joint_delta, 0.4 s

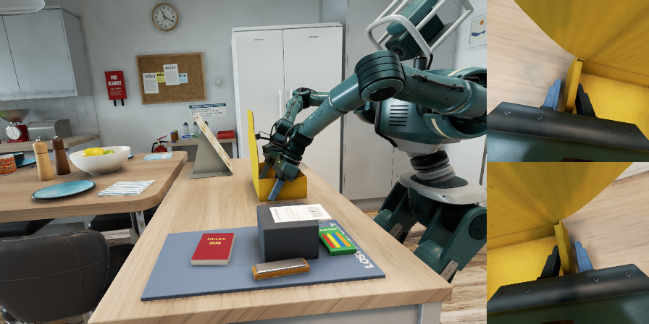R joints 99 38 -115 104 63 -61 78, 540 -158 20, 47 0 -88, 0 -100 0, 28. L joints 107 19 -125 99 70 -54 90, 538 71 20, 47 -1 -88, 0 -100 1, 28. Torso joints 381. Base. Camera 663 895 328, -5 -97 -23, -100 7 -6

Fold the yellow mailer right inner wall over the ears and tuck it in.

R538521509555517465513502 L537520515551514473511502 B500500500
